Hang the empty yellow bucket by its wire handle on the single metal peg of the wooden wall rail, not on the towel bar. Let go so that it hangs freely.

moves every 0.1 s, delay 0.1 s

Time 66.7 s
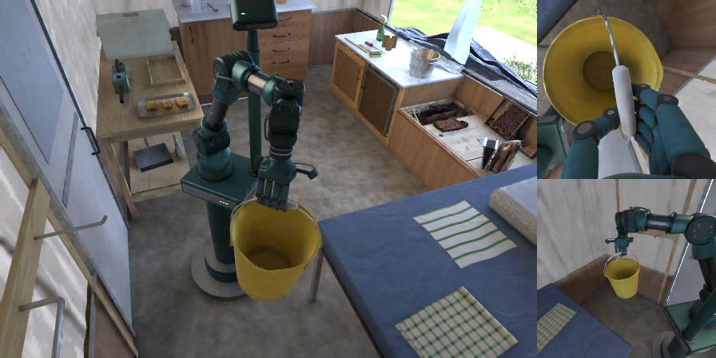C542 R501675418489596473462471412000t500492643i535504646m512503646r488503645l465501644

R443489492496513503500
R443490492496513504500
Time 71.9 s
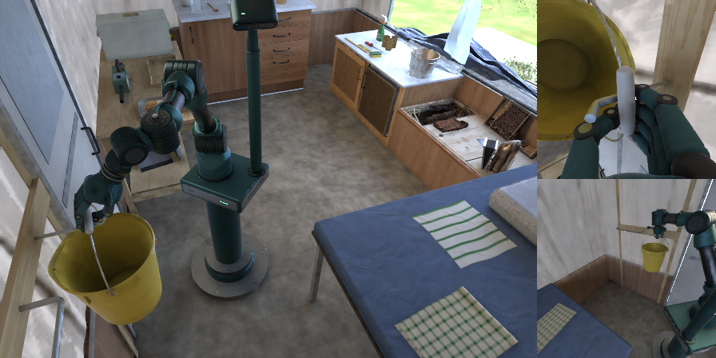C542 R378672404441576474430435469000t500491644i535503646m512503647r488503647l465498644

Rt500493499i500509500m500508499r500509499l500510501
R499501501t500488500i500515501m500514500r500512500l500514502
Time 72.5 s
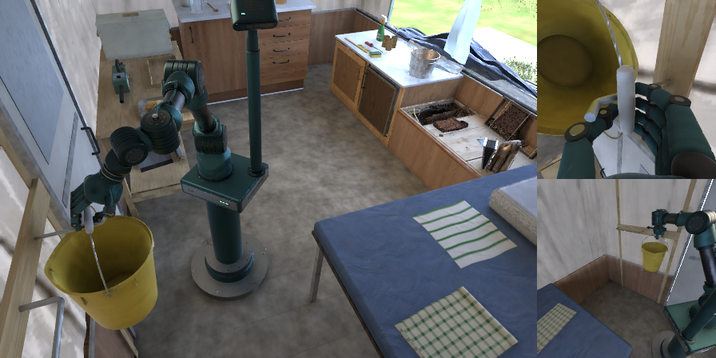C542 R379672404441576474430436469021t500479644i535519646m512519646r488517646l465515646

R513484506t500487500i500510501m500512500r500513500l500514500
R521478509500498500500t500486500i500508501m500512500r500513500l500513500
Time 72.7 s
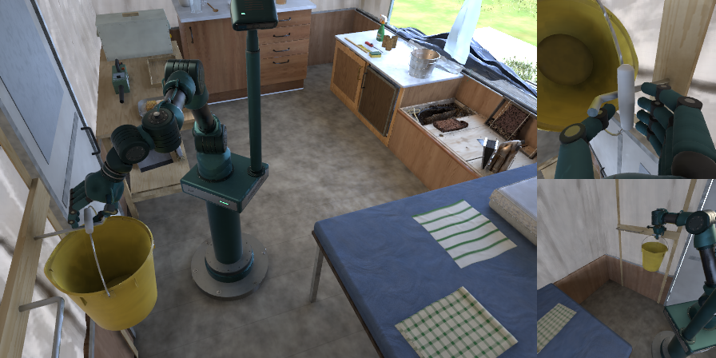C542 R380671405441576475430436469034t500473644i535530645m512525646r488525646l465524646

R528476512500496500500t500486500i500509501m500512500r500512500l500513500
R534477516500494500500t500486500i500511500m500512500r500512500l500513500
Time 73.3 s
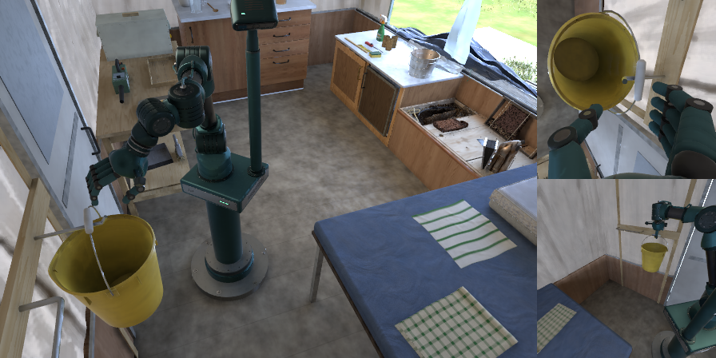C542 R399658413444576468434435462071t500454645i535544646m512544647r488543647l465544646

R530493513t500499500
R520495509501498499500
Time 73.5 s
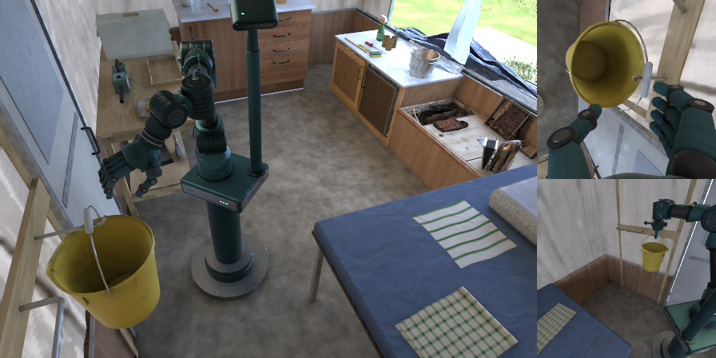C542 R406656417445576465436435459073t500454644i535544646m512544647r488544647l465545646

R513497506
hold
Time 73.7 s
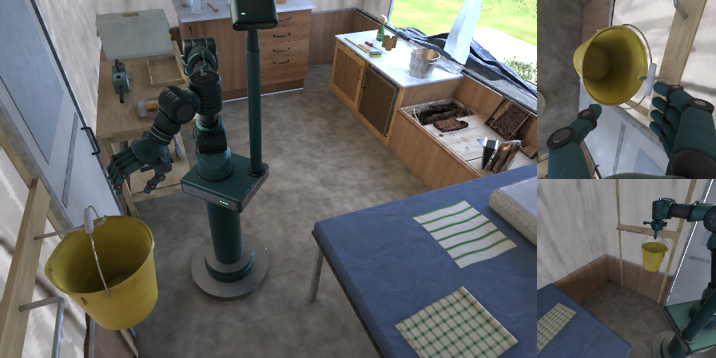C542 R411655418446576465436435458073t500453645i535544646m512545647r488544647l465545646

R502500501
hold
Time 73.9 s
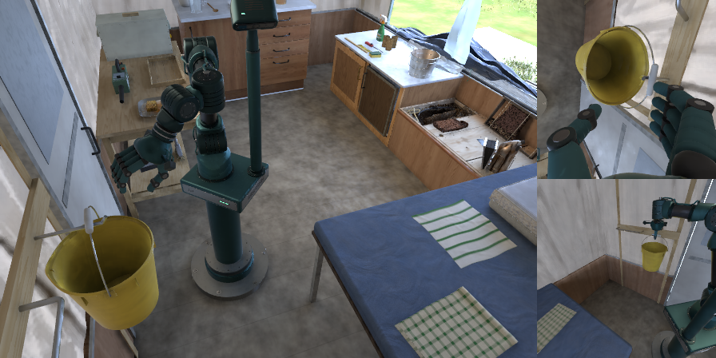C542 R412655419446577465436436457073t500453645i535544646m512545647r488544647l465545646

hold
hold
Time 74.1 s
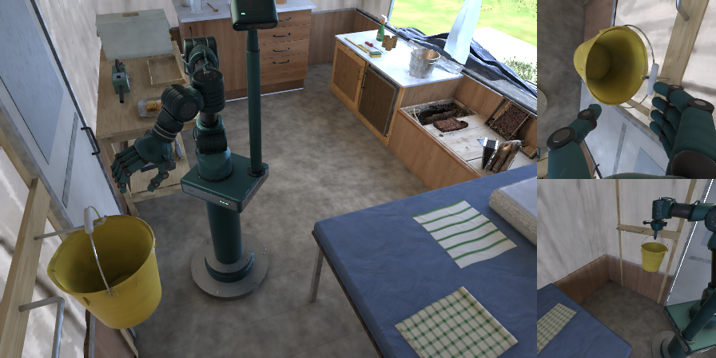C542 R412655419446577465436436457073t500453645i535544646m512545647r488544647l465545646

hold
hold
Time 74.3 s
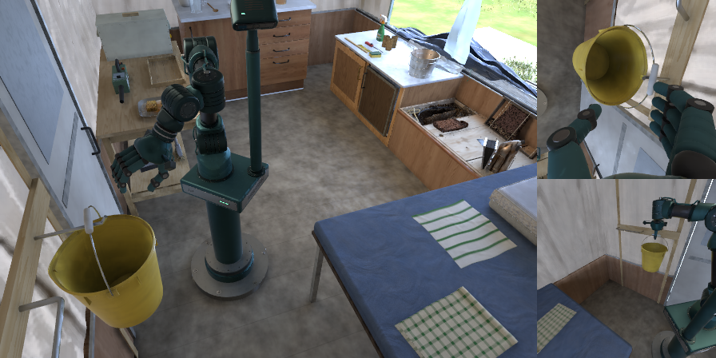C542 R412655419446577465436436457073t500453645i535544646m512545646r488544647l465545646

R500501499
hold
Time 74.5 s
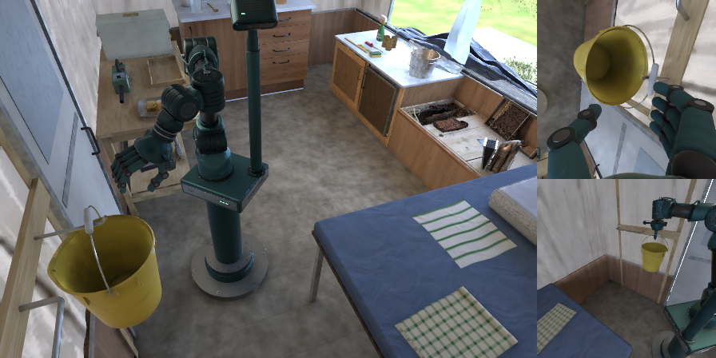C542 R412655419446577465436436457073t500453645i535544646m512545646r488544647l465545646

hold
hold
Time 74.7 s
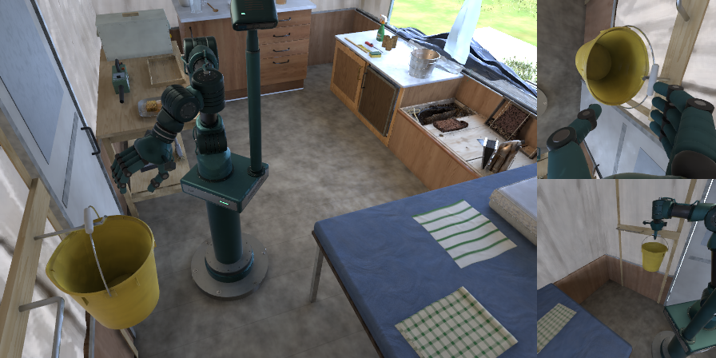C542 R412655419446577465436436457073t500453645i535544646m512545646r488544647l465545646

hold
hold
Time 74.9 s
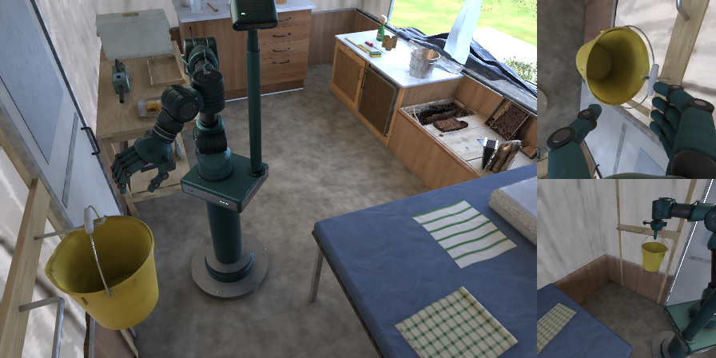C542 R412655419446577465436436457073t500453645i535544646m512545647r488544647l465545646

hold
hold
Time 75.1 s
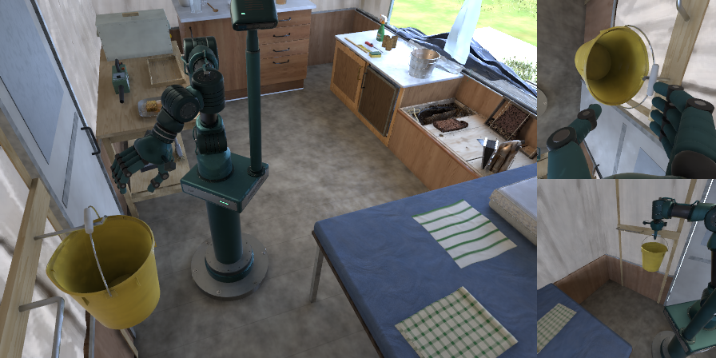C542 R412655419446577465436436457073t500453645i535544646m512545647r488544647l465545646

hold
hold
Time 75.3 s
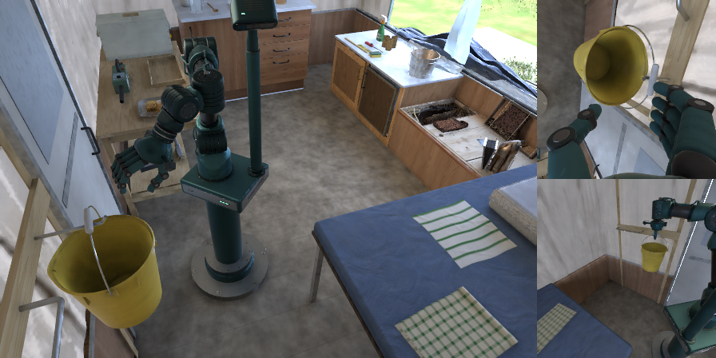C542 R412655419446577465436436457073t500453645i535544646m512545647r488544647l465545646

hold
hold
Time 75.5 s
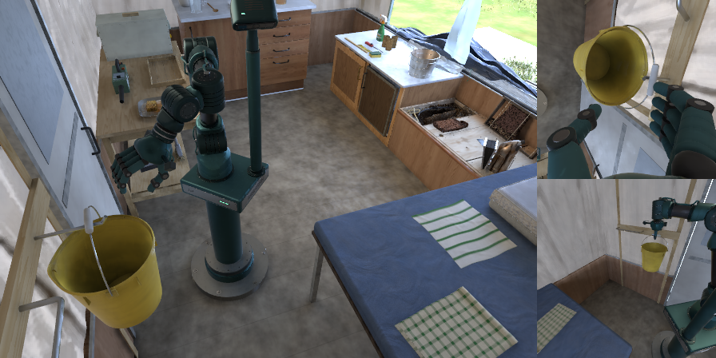C542 R412655419446577465436436457073t500453645i535544646m512545647r488544647l465545646

hold
hold
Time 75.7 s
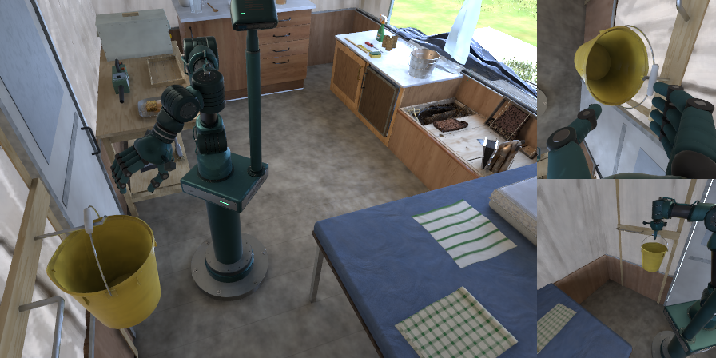C542 R412655419446577465436436457073t500453645i535544646m512545647r488544647l465545646

hold
hold
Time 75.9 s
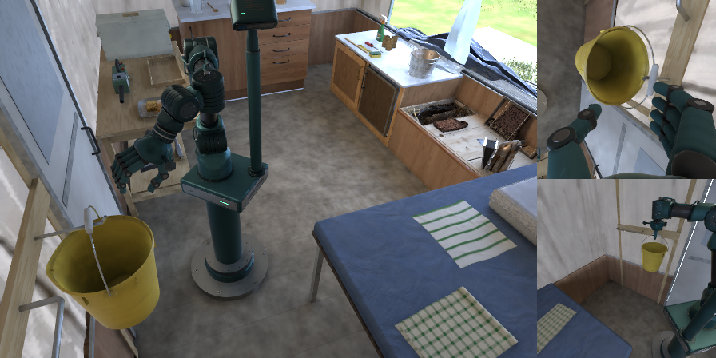C542 R412655419446577465436436457073t500453645i535544646m512545646r488544647l465545646

hold
hold
